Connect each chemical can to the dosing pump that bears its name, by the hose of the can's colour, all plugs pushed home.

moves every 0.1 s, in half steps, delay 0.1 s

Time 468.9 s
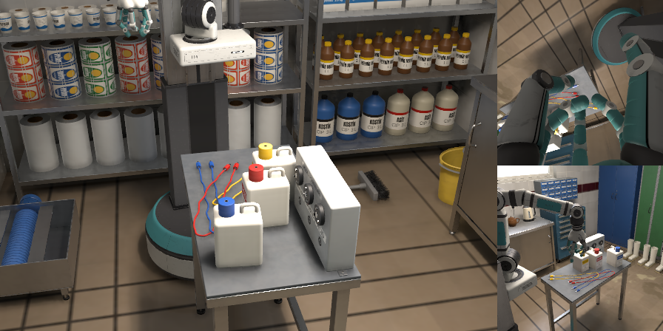C530 R405651747500600500596500529036t500474647i581474648m515521646r485521646l509503624e454569834

Ri474508503l510503482
Ri474508500l506502486
Ri474508498l502501489
Ri475508496l500500491
Ri476508493l499500491
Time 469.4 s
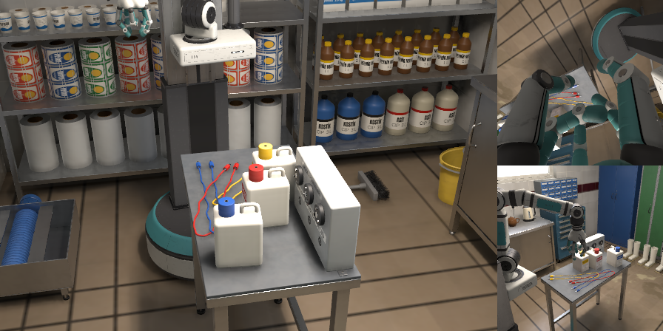C530 R405651747500600500596500529036t500474647i541487651m515521646r485521646l521507601e454569834

Ri476508491l499500493
Ri478508489
Ri479507487
Ri480506486
Ri482506484
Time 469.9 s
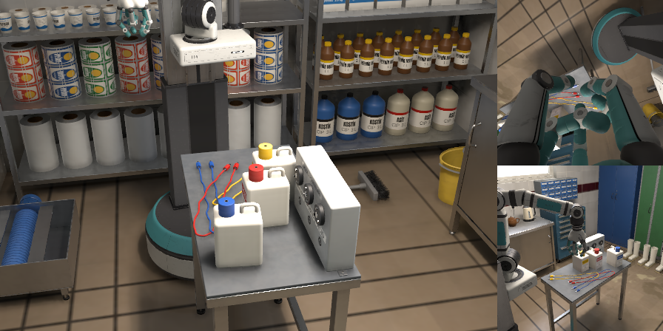C530 R405651747500600500596500529036t500474647i508498637m515521646r485521646l520507593e454569834

Ri484505484 B500502500
Ri486505485 B501507499
R501498501i488504487 B503513497
R504498502 B505520495
B507527494
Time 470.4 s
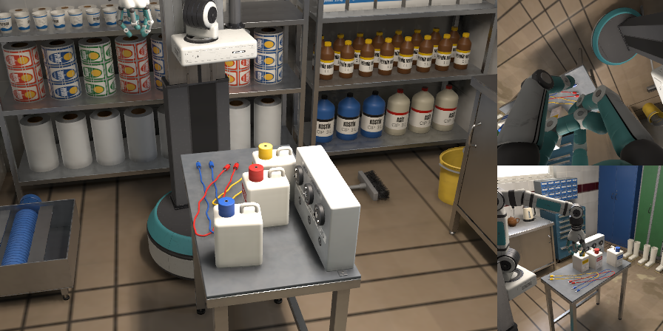C530 R406651748500600500596500529036t500474647i488504619m515521646r485521646l520507592e457569834

B508534493
B509540492
B510545490
B512550489
B513554488
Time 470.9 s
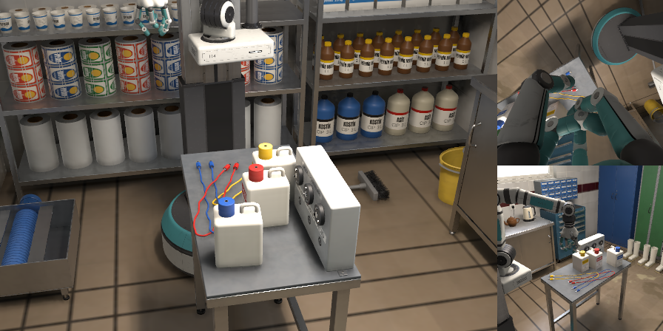C530 R423651751500600500597500526036t500474647i486504617m515521646r485521646l520507591e476569836

B514558487
B514562486
B515565486
B516568486
B516569485
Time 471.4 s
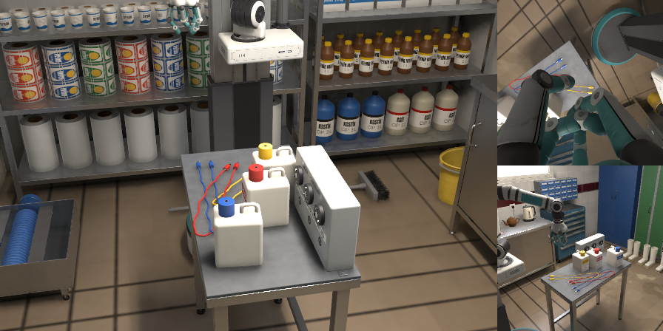C530 R452651754500600500598500521036t500474647i486504617m515521646r485521646l520507591e508569836

B516570484
B517571484
B517571485
B517570485
B516568485
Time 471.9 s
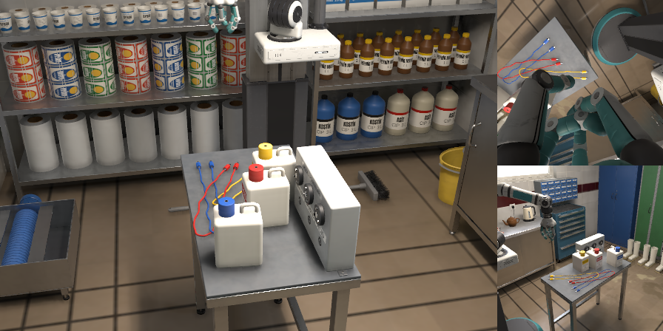C530 R485651756500600500599500516036t500474647i486504617m515521646r485521646l520507591e546569835

B515566485
B515563486
B514560487
B513556488
B512552489
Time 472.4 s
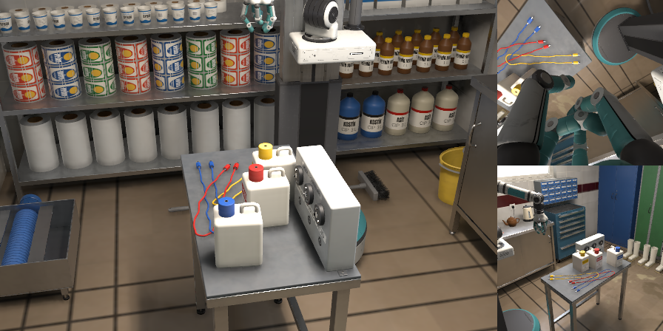C530 R519651756500600500600500510036t500474647i486504617m515521646r485521646l520507591e588569831

B511547490
B510541491
B508535492
B506530494
B505523495
